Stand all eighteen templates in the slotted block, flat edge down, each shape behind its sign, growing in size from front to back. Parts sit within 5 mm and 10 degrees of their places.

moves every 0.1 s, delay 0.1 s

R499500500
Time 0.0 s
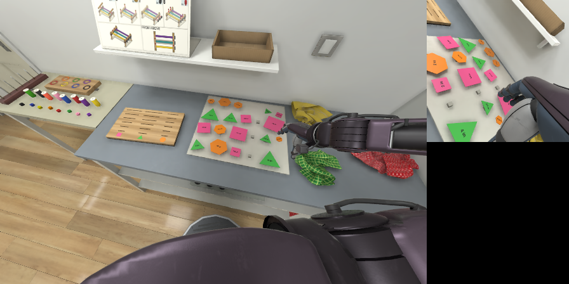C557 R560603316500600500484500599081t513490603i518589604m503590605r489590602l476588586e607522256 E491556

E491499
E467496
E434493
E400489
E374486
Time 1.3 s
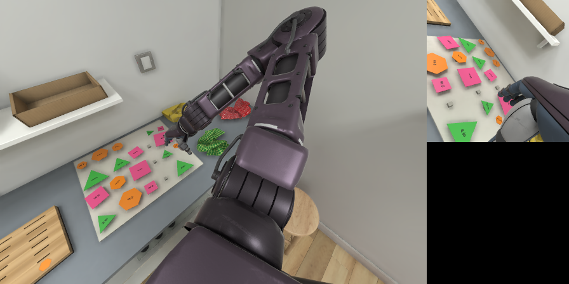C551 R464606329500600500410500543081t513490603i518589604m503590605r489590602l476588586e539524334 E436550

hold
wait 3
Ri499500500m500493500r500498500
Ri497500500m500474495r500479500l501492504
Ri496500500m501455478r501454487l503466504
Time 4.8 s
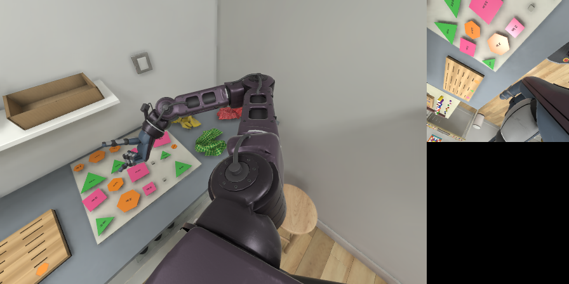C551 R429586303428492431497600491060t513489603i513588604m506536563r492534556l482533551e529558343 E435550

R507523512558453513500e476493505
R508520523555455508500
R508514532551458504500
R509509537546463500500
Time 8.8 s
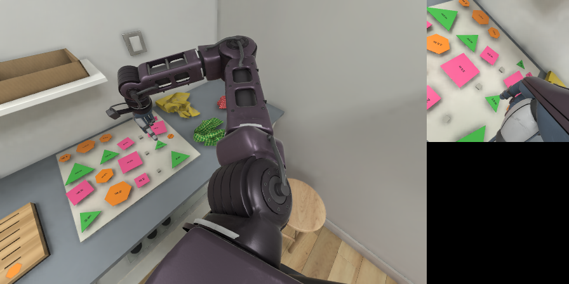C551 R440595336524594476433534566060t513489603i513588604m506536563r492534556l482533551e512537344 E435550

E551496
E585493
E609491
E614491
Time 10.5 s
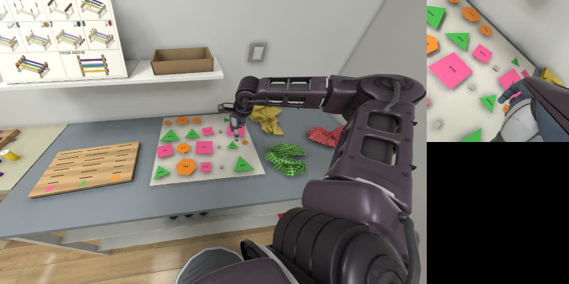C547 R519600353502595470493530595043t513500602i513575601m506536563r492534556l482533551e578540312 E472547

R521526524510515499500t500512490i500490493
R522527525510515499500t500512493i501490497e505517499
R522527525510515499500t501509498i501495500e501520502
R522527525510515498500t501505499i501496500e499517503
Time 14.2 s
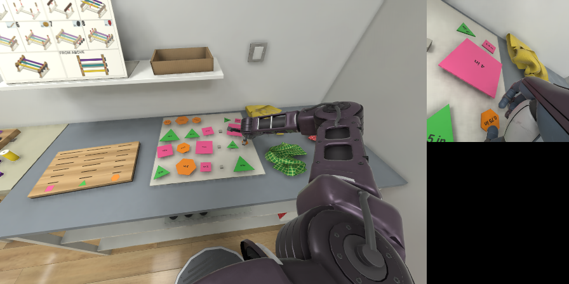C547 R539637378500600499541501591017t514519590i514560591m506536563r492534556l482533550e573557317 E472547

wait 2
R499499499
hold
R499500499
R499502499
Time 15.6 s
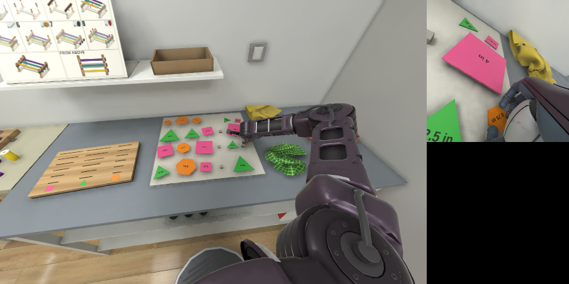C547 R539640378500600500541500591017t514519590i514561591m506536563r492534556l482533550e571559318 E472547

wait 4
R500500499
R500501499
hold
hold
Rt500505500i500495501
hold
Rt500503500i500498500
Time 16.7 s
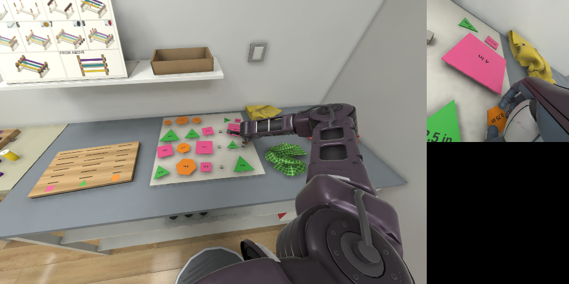C547 R539640378500600500541500591015t514520591i514559592m506536563r492534556l482533550e572559318 E472547

Rt500502499i500498499m500500499r500500499
Rt501504498i501496498m500500497r500500497l500500498
Rl501500498
Ri501495499m500500497
Rm500500497r500500498l501501498
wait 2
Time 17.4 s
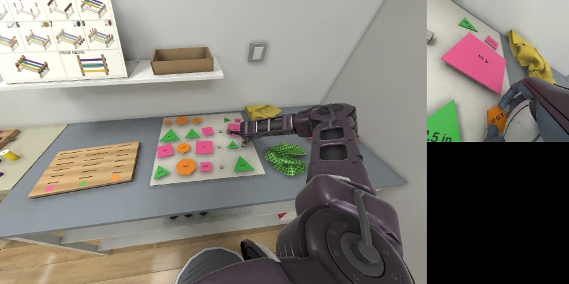C547 R539640378500600500541500591015t514520590i514559591m506536558r492534552l483533547e572559318 E472547

Rm500500497r500500498l500500498
R499501499
hold
Rm500501499r500501498l500501499
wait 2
R499500499
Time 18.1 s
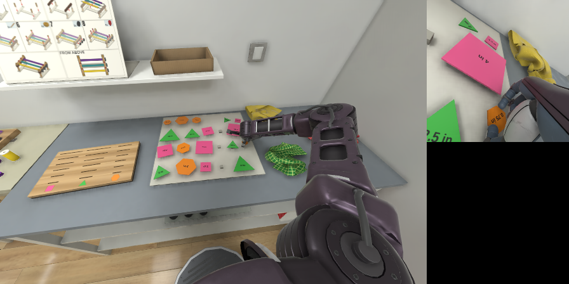C547 R539640378500600500541500591016t514520590i514559591m506537554r492535549l482534544e571559318 E472547

R499498499
R500496499
R500493499
R499488499
R499484499
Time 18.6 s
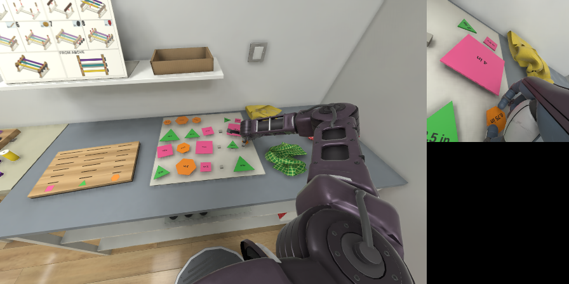C547 R539639377500600500541500591016t514520590i514559592m506537554r492535549l482534544e572558318 E472547

R499483499
R500485499
R499491499
hold
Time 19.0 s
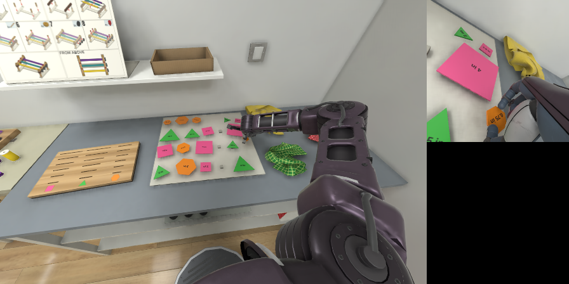C547 R539633377500600500541500591016t514520590i514559592m506537554r492535549l482534544e574556316 E472547

hold
hold
R495496498500501500500
R490492497500504500500
R480488494501508500500
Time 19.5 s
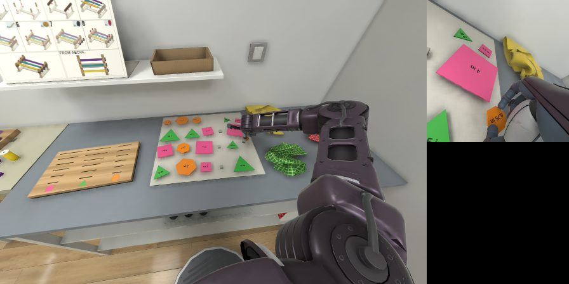C547 R538632377500600500542500591016t514520590i514559592m506537554r492535549l482534544e574556316 E472547

R472487492501512499500
R464488490500515499500
R459492489500517500500
R458499488500518500500
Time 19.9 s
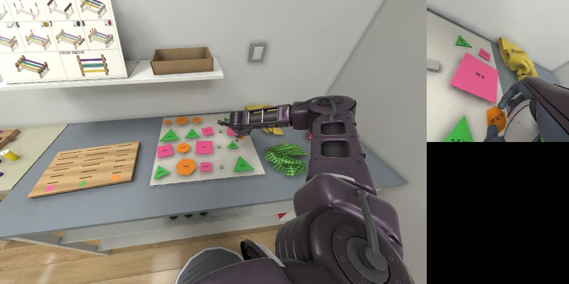C547 R528627375500600500555500584016t514520590i514559592m506537554r492535549l482534544e567555321 E472547

R458505488500518500500
R462509490500516500500
R468511492500514500500e450489511
R477512493500510500500e464496506
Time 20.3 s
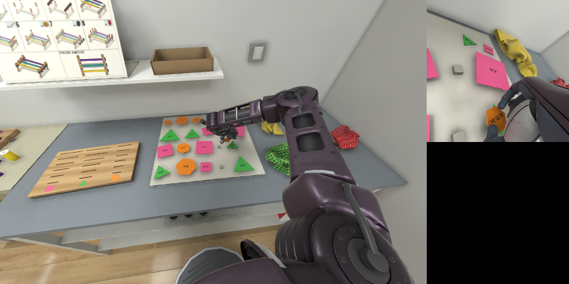C547 R512629371500600500573500568016t514520590i514559592m506537554r492535549l482534544e549553328 E472547

R485510495500507500500e478503503
Re491503501
R498501498
hold
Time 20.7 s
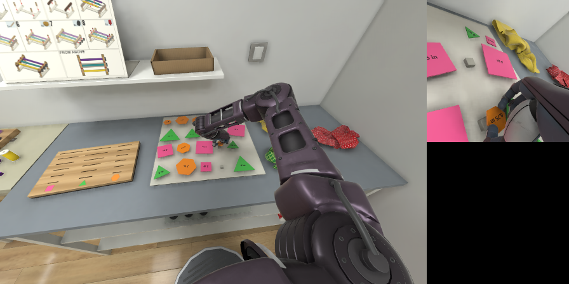C547 R506633369500600500580500560016t514520590i514559592m506537554r492535549l482534544e538553329 E472547

hold
hold
R500504499
R500508500e496502500
R500509500e492502501
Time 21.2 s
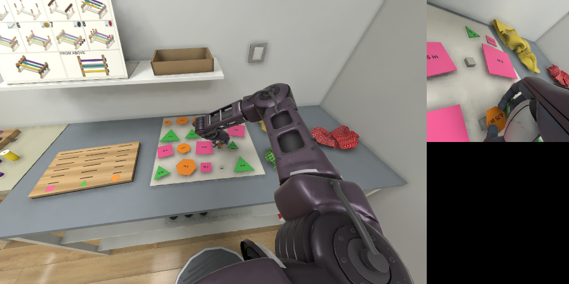C547 R505634369500600500580500560016t514520590i514559592m506537554r492535549l482534544e537553329 E472547

R499506500e494498500
R499503499
R500502498
hold
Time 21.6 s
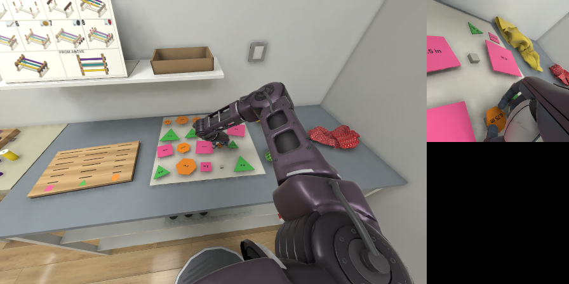C547 R505636369500600500580500560016t514520590i514559592m506537554r492535549l482534544e535552330 E472547

R500500499
hold
hold
hold
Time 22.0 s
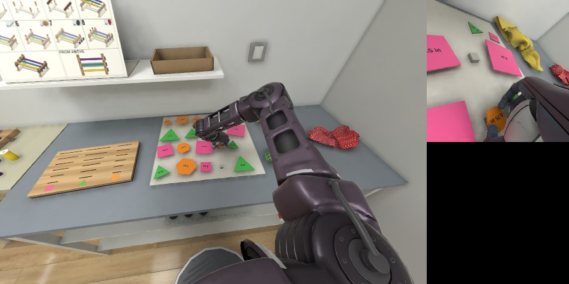C547 R505636369500600500580500560016t514520590i514559592m506537554r492535549l482534544e535552330 E472547

R500499498t500502500i500498499
Rt501500500i500499500
Rt500498500i500502500
Rt500496500i500504500
Rt499497500m500500501r500500501l500500501
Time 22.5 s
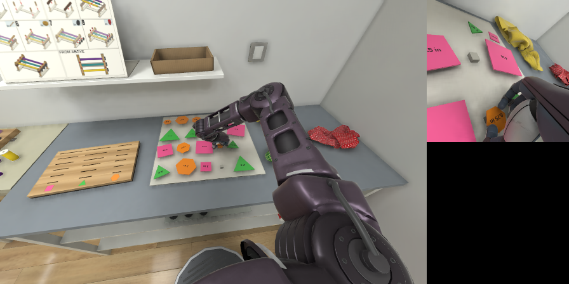C547 R505636369500600500580500560016t515519591i514559592m506537554r492535549l482534544e535552330 E472547

R500498499m500499504r500500503l500500502
R500495499m500500505l500500503
R499491498m500500505r500500503
R499484498m500500504r500500503
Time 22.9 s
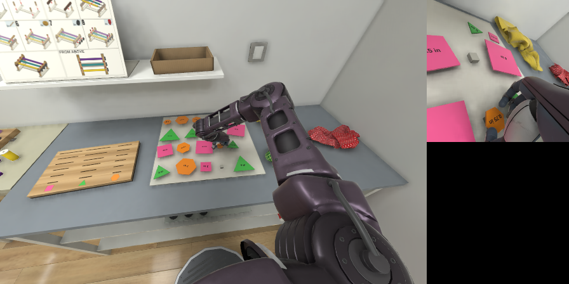C547 R506636369500600500580500560021t514516591i514563592m506536558r492534551l482534546e535552330 E472547

R499479499r500500502l500500501e503485499
R500484499r500500502l500500501e501486499
Rm500500501l500500501
hold
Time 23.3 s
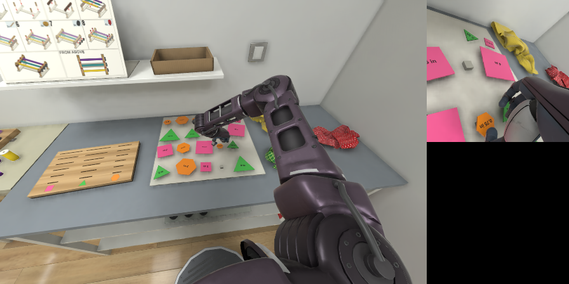C547 R505630369500600500580500560021t514516591i514563592m506536561r492534554l482534548e536547329 E472547

Rr500499501
Rl501498502
B502496502
Rl500499501 B507485509
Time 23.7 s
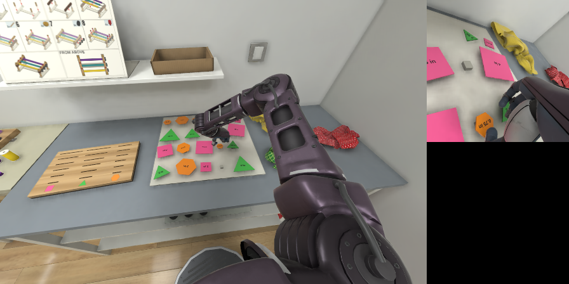C547 R506630369500600500580500560021t514516591i514563592m506537562r492534555l482533549e536547329 E472547

B514472517
B520462522
B520461522
B516469517
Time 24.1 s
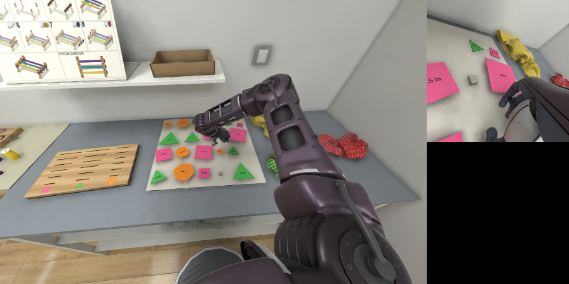C547 R506630369500600500580500560021t514516591i514563592m506537562r492533555l482533550e536547327 E472547

B508484509
hold
hold
hold
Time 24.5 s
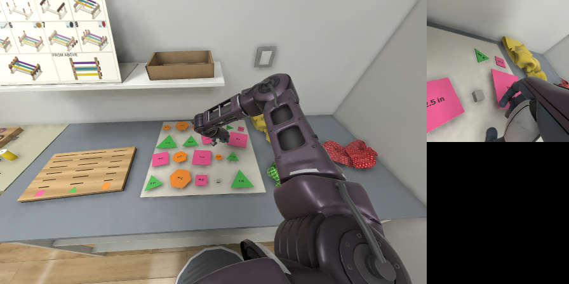C547 R505630368500600500580500560021t514516591i514563592m506537562r492533555l482533550e536547329 E472547

hold
hold
hold
hold
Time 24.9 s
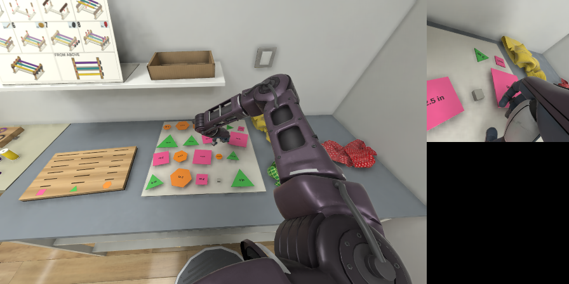C547 R506630369500600500580500560021t514516591i514563592m506537562r492533555l482533550e536547329 E472547

R504497503500498500500
R509495509500495500500
R517492517500491500500
R522490523500487500500
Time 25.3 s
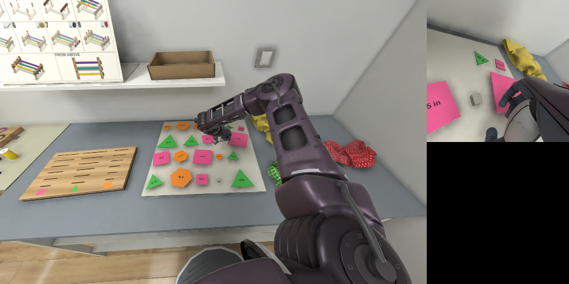C547 R508629371500600500577500563021t514516591i514563592m506537562r492533555l482533550e538547329 E472547

R526489529501484500500
R528491531501483500500e533508494
R530494533500483500500e534516493
R532499533500483500500e531522493
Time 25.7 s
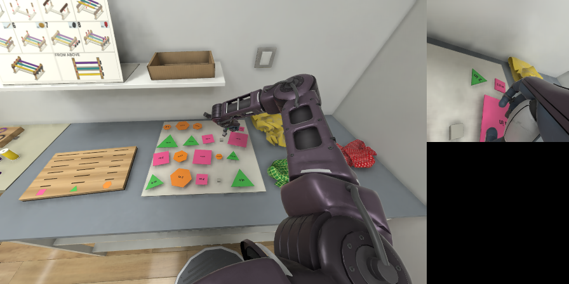C547 R518625383500600500562500579021t514516591i514563592m506537562r492533555l482533550e548546327 E472547

R532503533501482500500
R531507532501482500500
R527510530501484500500
R523512526501486500500e501519500
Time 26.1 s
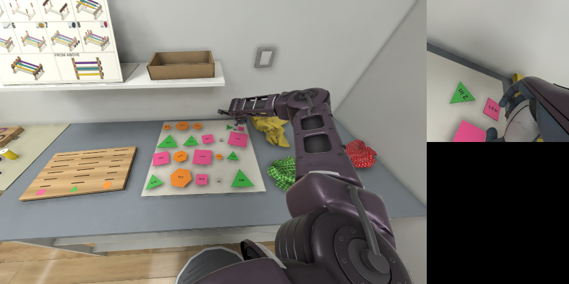C547 R531627397500600500541500591021t514516591i514563592m506537562r492533555l482533550e557553325 E472547

R516512519501490500500
R511510512501493500500
R504505505
hold
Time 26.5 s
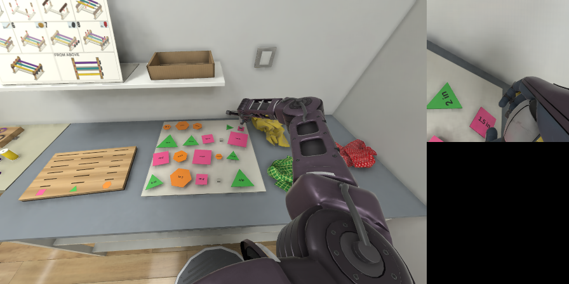C547 R537632404500600500529500596021t514516591i514563592m506537562r492533555l482533550e557559325 E472547

R500499498500500500500
hold
hold
R499499499
R499502499
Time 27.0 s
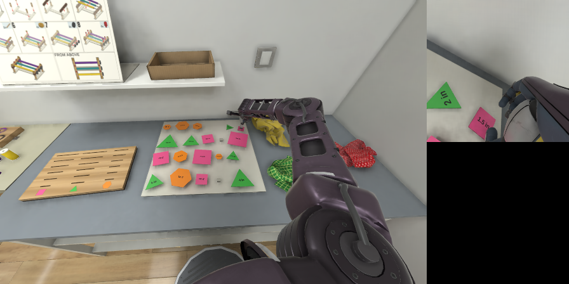C547 R537632404500600500529500596021t514516591i514563592m506537562r492533555l482533550e557560325 E472547

R499506499
R499509499
R499510499
R499510499
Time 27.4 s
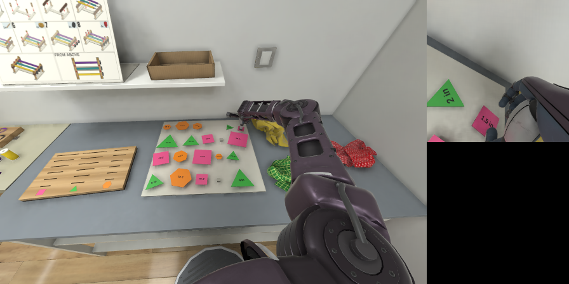C547 R537634404500600500529500596021t514516591i514563592m506537562r492533555l482533550e556561325 E472547

R499511499500501500500
R499508500
hold
hold
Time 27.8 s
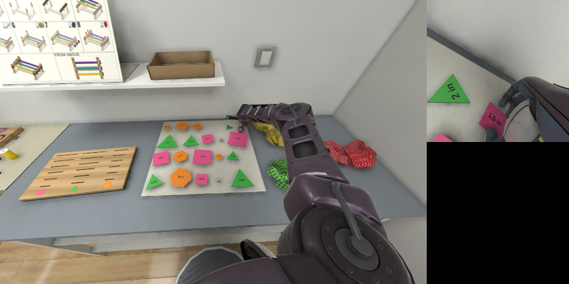C547 R537639404500600500529500596021t514516591i514563592m506537562r492533555l482533550e553564326 E472547

hold
hold
hold
hold
R500499498
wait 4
R499500499
R499501499
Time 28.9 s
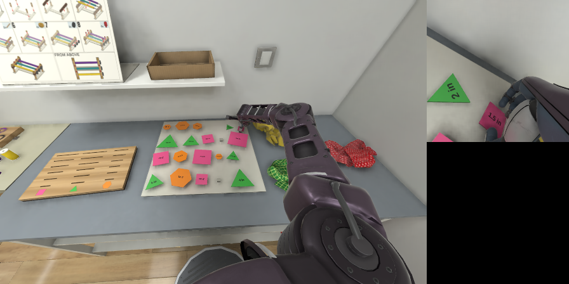C547 R537639404500600500529500596021t514516591i514563592m506537562r492533555l482533550e553564326 E472547

R500503499500499500500
R500503498
R500503498
R499503498
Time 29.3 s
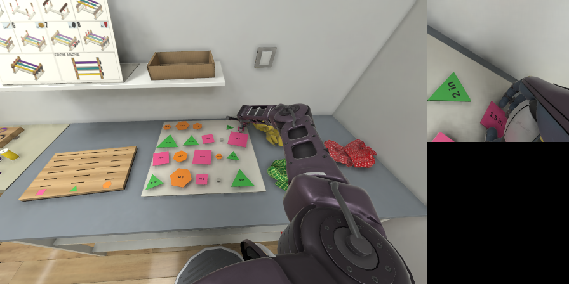C547 R537640404500600500529500596021t514516591i514563592m506537562r492533555l482533550e553565326 E472547

R499499499i499500500
hold
hold
R500499498
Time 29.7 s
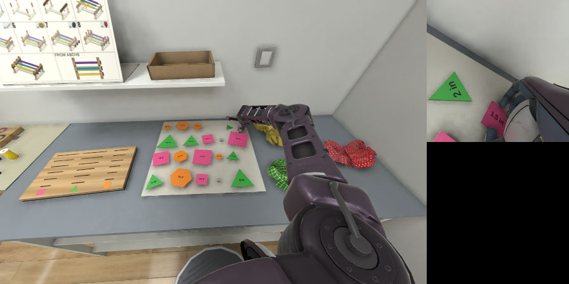C547 R537640405500600500529500596021t514516591i514563591m506537562r492533555l482533550e553565326 E472547

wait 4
R499500499
hold
hold
Rt500503500i500497500
Rt500505500i500495500
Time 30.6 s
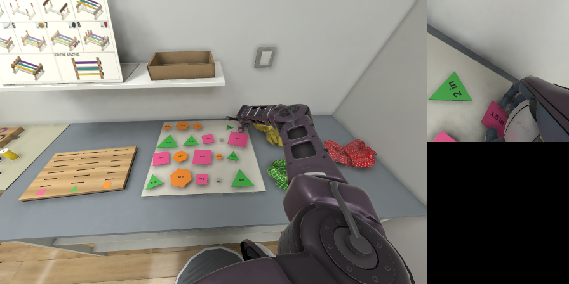C547 R537640405500600500529500596021t514516591i514562591m506537562r492533555l482533550e553565326 E472547

hold
R500501498t500501500i500499500
Rt500504498i500496498m500500498r500501498l501500499
R500501498m500500497r500500497l501500498
Ri501495499
Rm500500497r500500498l500500498
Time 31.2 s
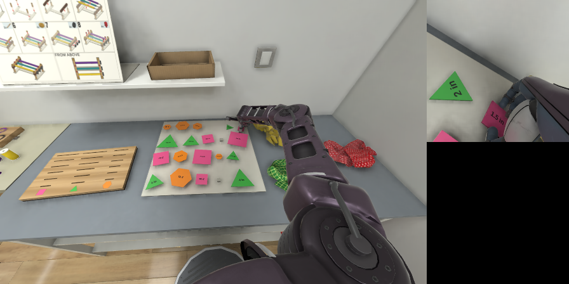C547 R537640404500600500529500596019t514517590i514561591m506537561r492534554l482533549e553565326 E472547

Rm500500497r500500498l500500498
R500501499
Rm500500497r500500498l500500498
hold
hold
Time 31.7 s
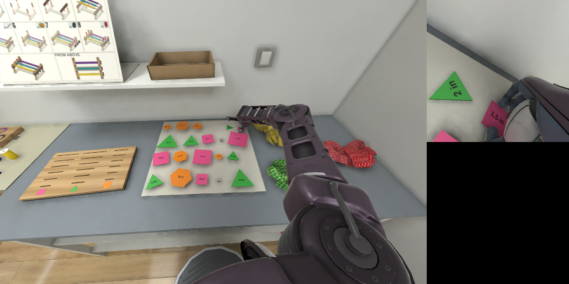C547 R537640405500600500529500596019t514517590i514561591m506537556r492533551l482533546e553565326 E472547

Rm500501499r500501498l500501499
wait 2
R500499499
R500498499t501505499r499501499l500501499
R500496499
R499493499
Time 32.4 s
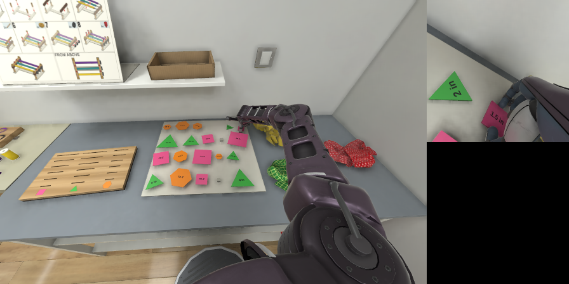C547 R537640404500600500529500596019t514517590i514561591m506538554r492535548l482534544e553565326 E472547

R499488499
R500484499
R500482498
R499484498
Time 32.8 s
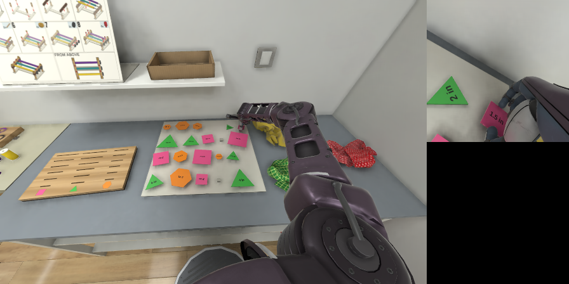C547 R537636404500600500529500596019t514517590i514561592m506538554r491535548l482535544e555562325 E472547

R499489499
R500495499
hold
hold
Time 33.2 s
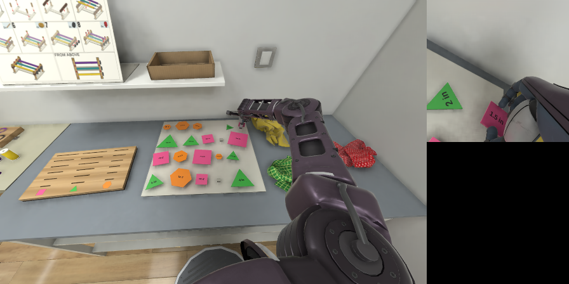C547 R537632404500600500529500596019t514517590i514561592m506538554r491535548l482535544e556560325 E472547

hold
R495496496500499500500
R490492492500497500500
R482488485500495500500
R476486479500492500500
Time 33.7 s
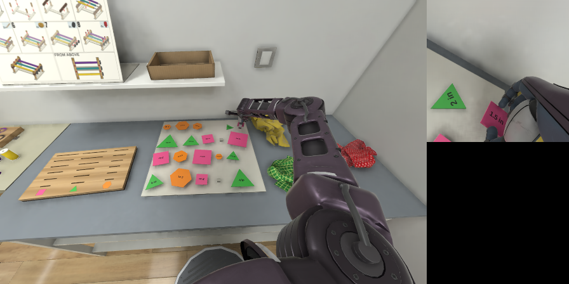C547 R535630402500600500526500597019t514517590i514561592m506538554r491535548l482535544e557559325 E472547

R469487474500490500500
R465491471500489501500
R462498470500488501500
R463504470500488500500
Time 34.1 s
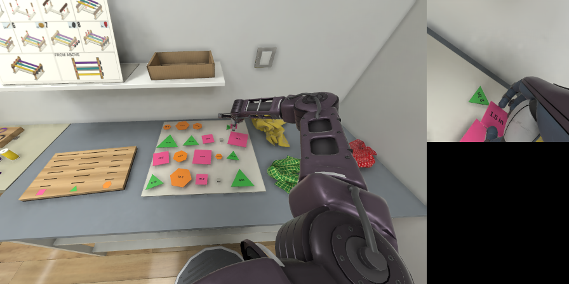C547 R522626393500600500513500599019t514517590i514561592m506538554r491535548l482535544e561555323 E472547

R466510473500489500500
R471513477500491500500
R479513483500493500500e493503503
R487510489500495500500
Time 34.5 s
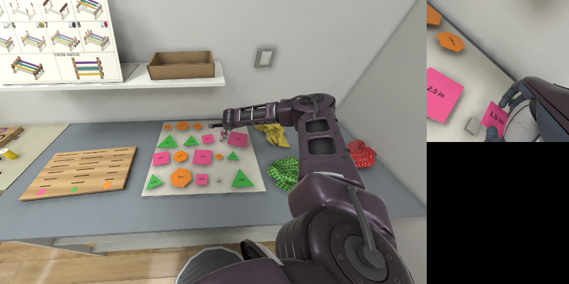C547 R510630383500600501499499600019t514517590i514561592m506538554r491535548l482535544e560556324 E472547

R494505494
hold
hold
hold
R500504499
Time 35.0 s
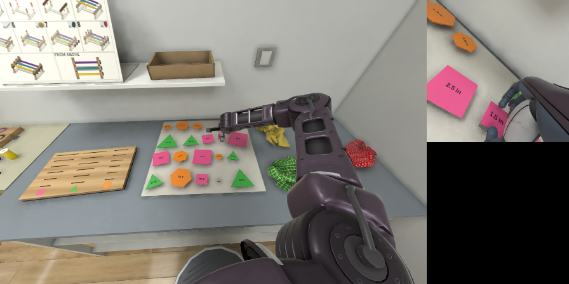C547 R508632381500600500496500600019t514517590i514561592m506538554r491535548l482535544e559556324 E472547

R500509499
R500510499499500500500
R500507499
R500504499
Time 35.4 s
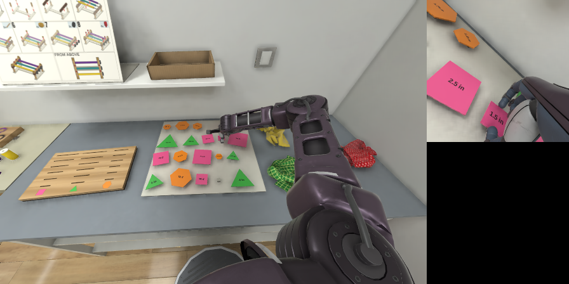C547 R508635381500600500496500600019t514517590i514561592m506538554r491535548l482535544e558558325 E472547

R500502499
hold
R499500499
hold
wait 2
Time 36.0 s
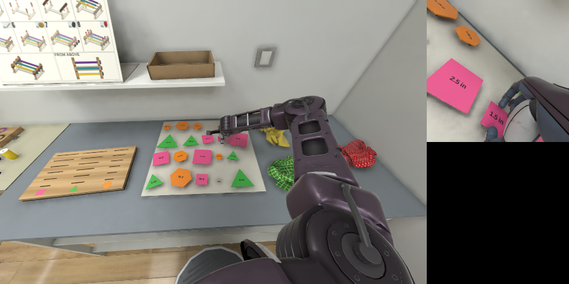C547 R508637381500600499496501600019t514517590i514561592m506538554r491535548l482535544e558558325 E472547

R500498499501500500500t500502500i500498499
Rt501500500i500499500
R500498499t500498500i500502500
Rt500496500i500504500
Rt499497500m500500501r500500501l500500501
